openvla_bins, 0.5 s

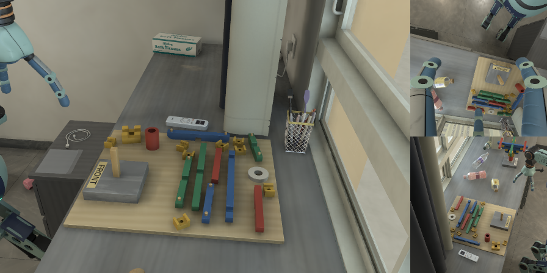R -350 -64 690, -3 84 54, 35 -50 79, 142, tips 0 -82 147, 71 41 147, -71 41 147. Base. Camera 1466, 3 -84 -54

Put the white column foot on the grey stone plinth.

128 128 128 128 128 128 255 128 128 128 128 128 128 128 128 128 183 188 120
